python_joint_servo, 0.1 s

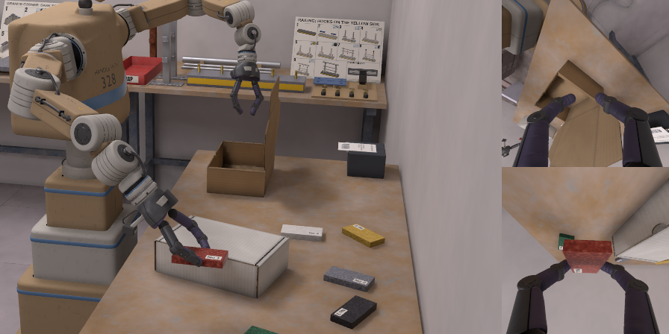R joints 102 81 -116 57 -32 20 -7, 478 -711 136, 71 -5 -71, 7 100 0, 43, tips 0 -29 145, 0 30 146. L joints 113 46 -113 96 -58 26 8, 444 243 159, 7 -41 -91, 74 63 -23, 30, tips 0 24 146, 0 -23 147. Torso joints 446. Base. Camera 715 -2002 786, -10 94 -34, 99 12 3
right.servo_j([1.785, 1.409, -2.017, 0.995, -0.559, 0.358, -0.117])
right.gripper.move(0.043)
right.move_thumb(0.000, -0.029, 0.145)
right.move_index(0.000, 0.030, 0.146)
left.servo_j([1.978, 0.811, -1.967, 1.675, -1.020, 0.449, 0.141])
left.gripper.move(0.030)
left.move_thumb(0.000, 0.024, 0.146)
left.move_index(0.000, -0.023, 0.147)
torso.move(0.446)
base.move(0.000, 0.000, 0.000)

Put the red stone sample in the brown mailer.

right.servo_j([1.794, 1.424, -2.006, 1.053, -0.570, 0.320, -0.112])
right.gripper.move(0.028)
right.move_thumb(0.000, 0.005, 0.130)
right.move_index(0.000, -0.020, 0.119)
left.servo_j([1.978, 0.812, -1.966, 1.676, -1.020, 0.448, 0.141])
